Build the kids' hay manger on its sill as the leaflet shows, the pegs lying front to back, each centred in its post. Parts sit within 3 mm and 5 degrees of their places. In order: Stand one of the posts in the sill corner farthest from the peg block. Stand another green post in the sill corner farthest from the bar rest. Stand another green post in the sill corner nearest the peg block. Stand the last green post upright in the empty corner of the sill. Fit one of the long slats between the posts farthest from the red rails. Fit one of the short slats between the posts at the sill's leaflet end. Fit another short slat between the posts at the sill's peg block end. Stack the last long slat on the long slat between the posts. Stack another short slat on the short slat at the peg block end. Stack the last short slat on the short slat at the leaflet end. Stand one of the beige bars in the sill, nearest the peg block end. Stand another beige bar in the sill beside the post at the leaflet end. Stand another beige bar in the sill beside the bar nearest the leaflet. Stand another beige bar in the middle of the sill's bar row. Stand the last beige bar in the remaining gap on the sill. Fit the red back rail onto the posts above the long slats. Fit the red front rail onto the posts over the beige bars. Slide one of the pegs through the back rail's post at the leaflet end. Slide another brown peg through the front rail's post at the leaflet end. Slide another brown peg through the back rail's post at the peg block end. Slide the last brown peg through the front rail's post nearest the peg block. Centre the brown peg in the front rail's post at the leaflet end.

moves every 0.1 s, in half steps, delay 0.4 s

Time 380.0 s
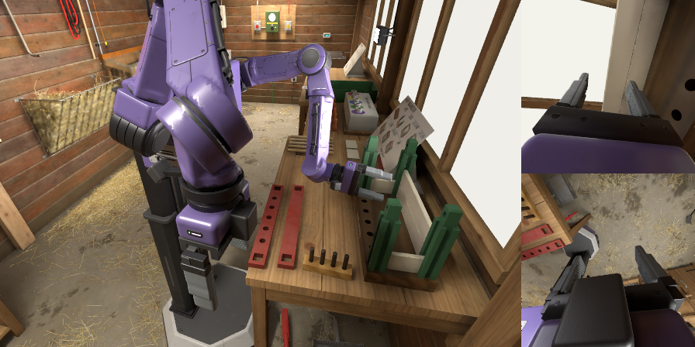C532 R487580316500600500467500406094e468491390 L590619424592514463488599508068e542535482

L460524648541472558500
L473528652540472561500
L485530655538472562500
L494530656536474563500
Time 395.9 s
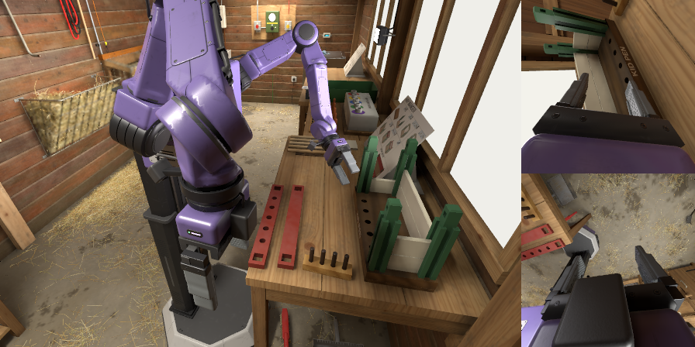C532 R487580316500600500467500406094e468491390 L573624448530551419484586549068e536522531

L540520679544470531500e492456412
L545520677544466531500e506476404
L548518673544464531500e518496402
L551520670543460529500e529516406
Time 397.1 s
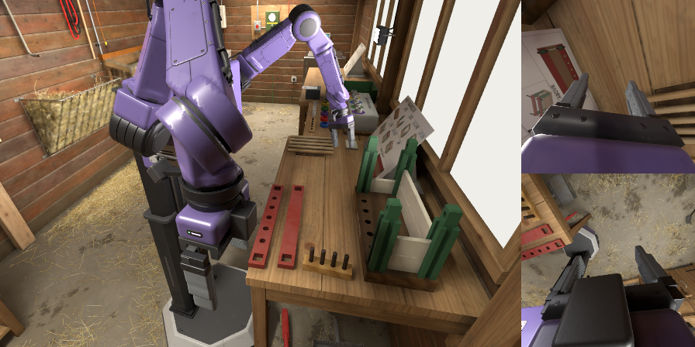C532 R487580316500600500467500406094e468491390 L591634526517597482428525565068e539518503

L572522630537452505500
L569520612531458502500e524618535
L561520589521466497500e515600548
L552518569511474495500e506584554
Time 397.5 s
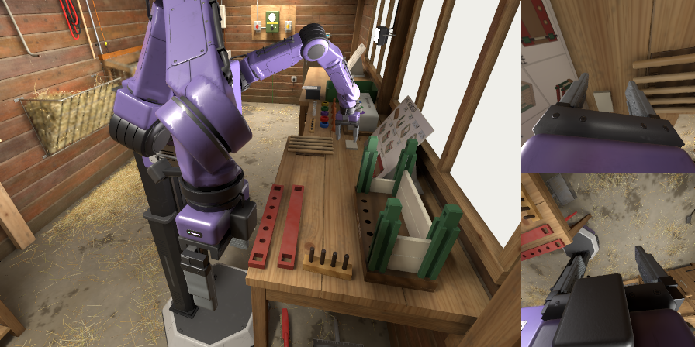C532 R487580316500600500467500406094e468491390 L600637546511599504413508549068e544530501

L535512544e501554543
L521506523503492497500e501532526
hold
hold
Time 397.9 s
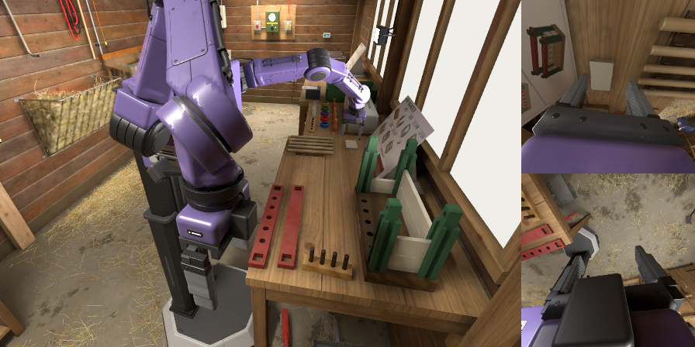C532 R488580316500600500467500406094e468491390 L611640566505597523403499526068e549551508

hold
hold
L500522504
L501546506
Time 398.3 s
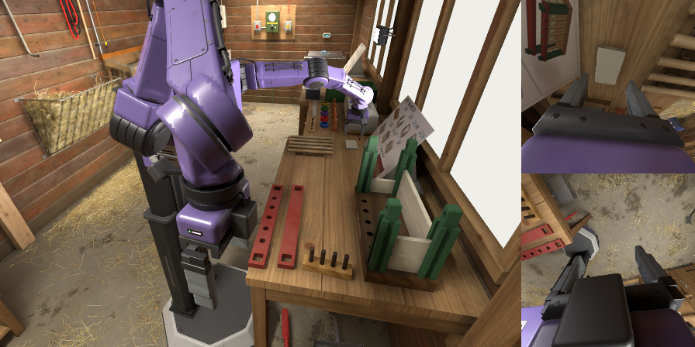C532 R488580316500600500467500406094e468491390 L615642570505597525402500521068e549555511

L500566509500498500500
L500574511
L502566510
L500554511
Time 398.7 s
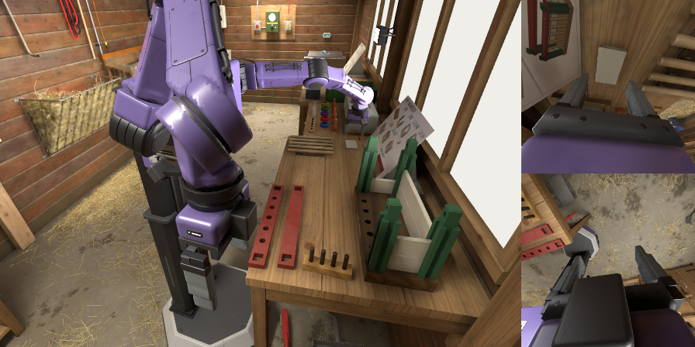C532 R487580316500600500467500406094e468491390 L615643570505597525402500521068e549556512

L501536506
L499524503
hold
L501506502500500500480
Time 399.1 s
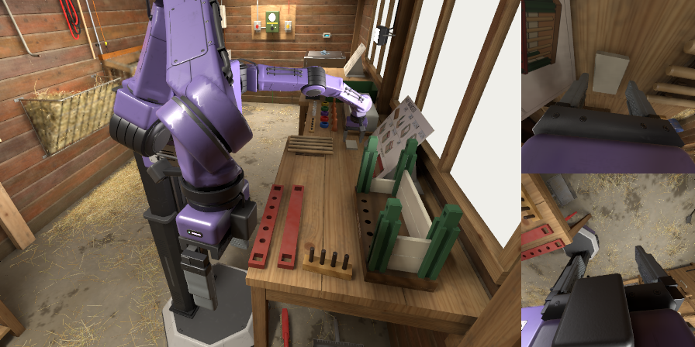C532 R488580316500600500467500406094e468491390 L615652572505597525402500520068e549564516

hold
hold
hold
L500500500
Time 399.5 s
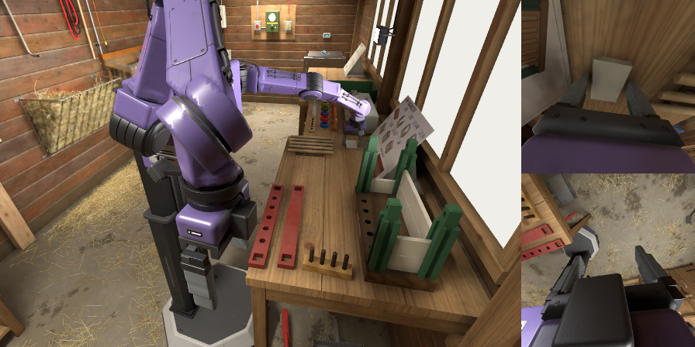C532 R487580316500600500467500406094e468491390 L615657572505597525402500520068e547568519

L500492500500500500490
L500482500
L500460500
L500440500
L499424498
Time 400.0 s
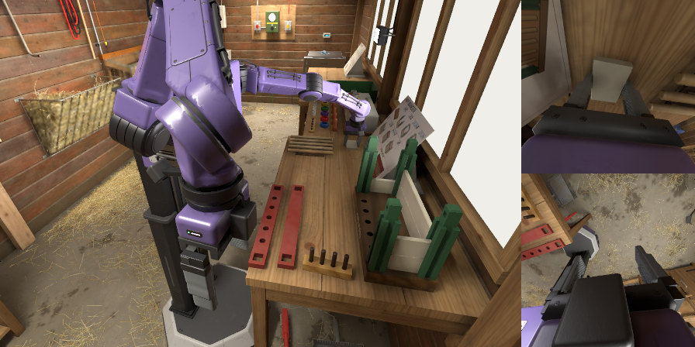C532 R487580316500600500467500406094e468491390 L615657573505597525402500520055e547569519

L499420498
L499440498
L498464501
hold
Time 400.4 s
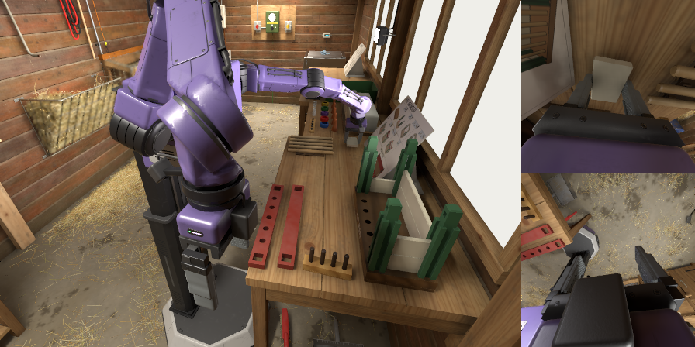C532 R488580316500600500467500406094e468491390 L615652573505597525402500520055e548564517

hold
L500498500
hold
hold
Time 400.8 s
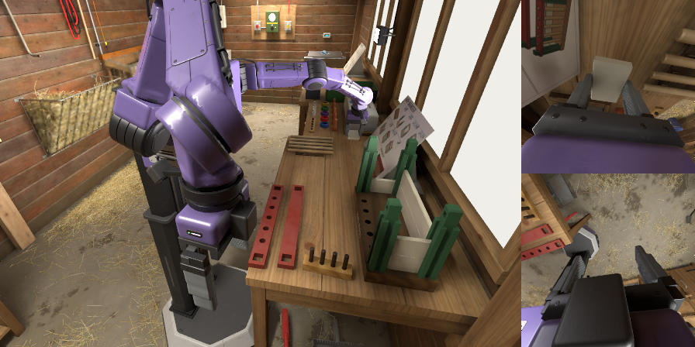C532 R487580316500600500467500406094e468491390 L615643572505597525402500520055e549556515

hold
L496488476489510500500
L491474449476518500500e500450489
L488456418459530501500e495426493
L486440393448538501500
L487428377440544498500
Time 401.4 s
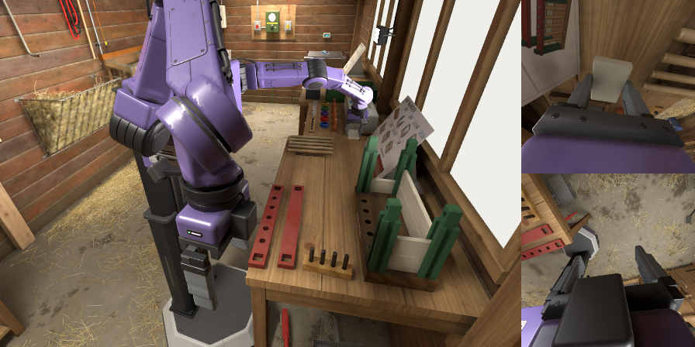C532 R487580316500600500467500406094e468491390 L615642572505597525402500520055e549556515

L490422367437548495500
L492420362432550490500
L495416360433550486500
L496414357431548482500
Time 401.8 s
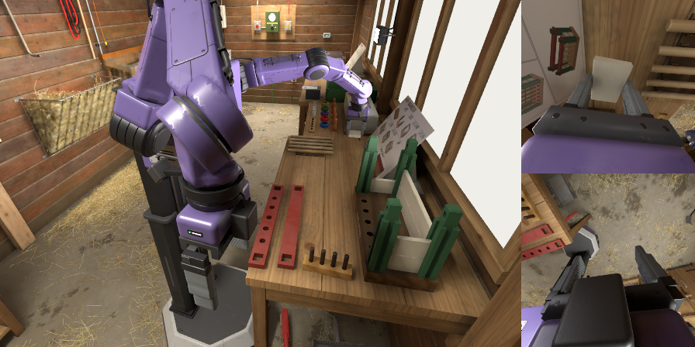C532 R487580316500600500467500406094e468491390 L613635558508600501407507536055e548543514

L496412357432546480500e473454543
L496412357432544475500e475464542
L499412358432542471500e478474540
L499412358434540468500
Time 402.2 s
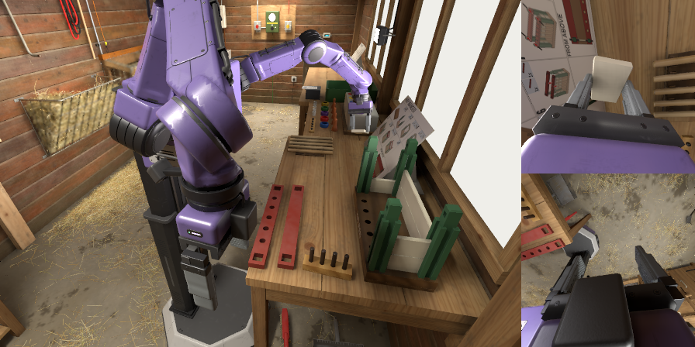C532 R488580316500600500467500406094e468491390 L612623538509593465420528553055e544531520

L499412358435538465500
L496414357435534461500
L496416357434532459500
L494418356435528456500e496510526
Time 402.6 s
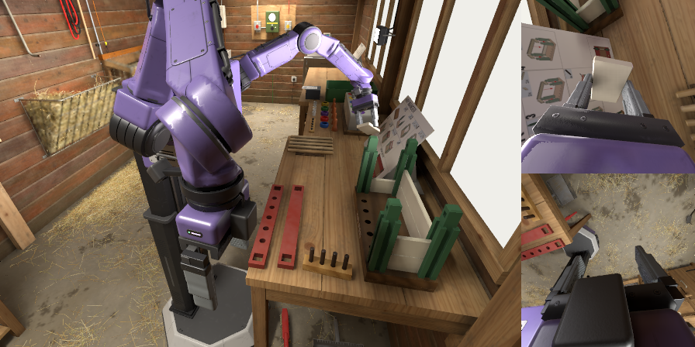C532 R487580316500600500467500406094e468491390 L612612519509577437435552555055e541526524

L494422356434524455500e501518517
L491428355436520454500
L489436356438516453500
L486450364446512456500
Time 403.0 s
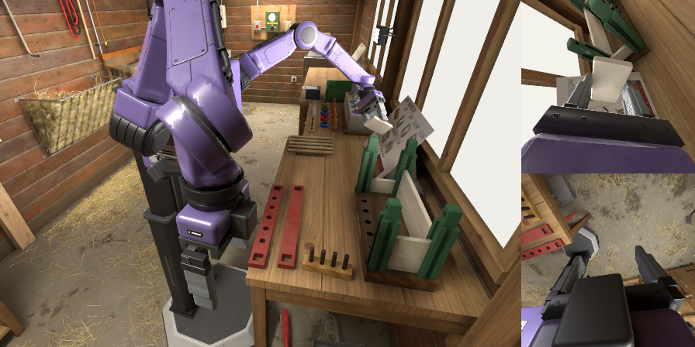C532 R487580316500600500467500406094e468491390 L612599497508550414458580543055e538525530

L485464377454508461500
L485482397470504472500e516520478
L485494417483502481500
L489500446493500490500
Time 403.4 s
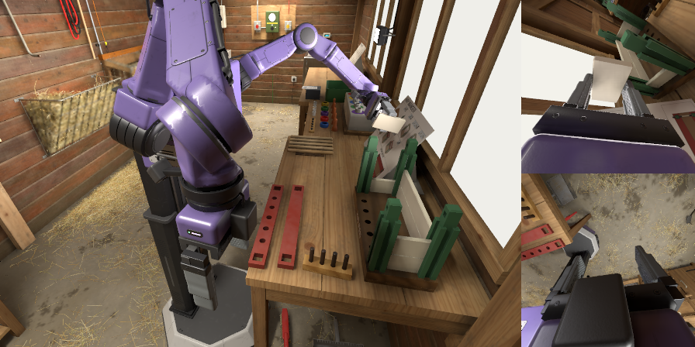C532 R487580316500600500467500406094e468491390 L610588472506515401486598514055e540529532

hold
hold
hold
hold
